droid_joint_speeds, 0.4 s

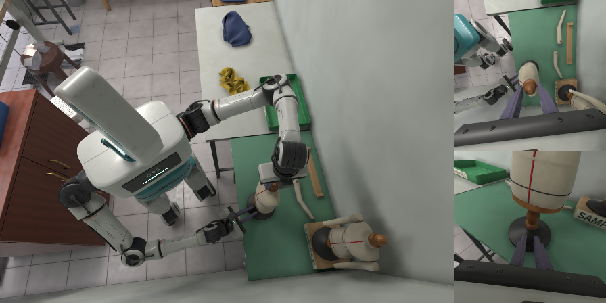R joints 49 2 -78 76 -109 37 -29, 414 254 831, 4 81 -58, 100 -5 0, 20. L joints 133 54 -102 93 -63 111 -165, 415 308 1197, 1 0 -100, 45 89 0, 38. Torso joints 380. Base. Camera 498 75 1950, -33 21 -92, 58 81 -2

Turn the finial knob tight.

[0.04, 0.06, 0.02, 0.12, -0.04, 0.05, 0.10, 0.85, 0.04, -0.06, 0.04, -0.09, 0.03, 0.08, 0.00, 0.64, 0.000, 0.000, 0.000, 0.000]
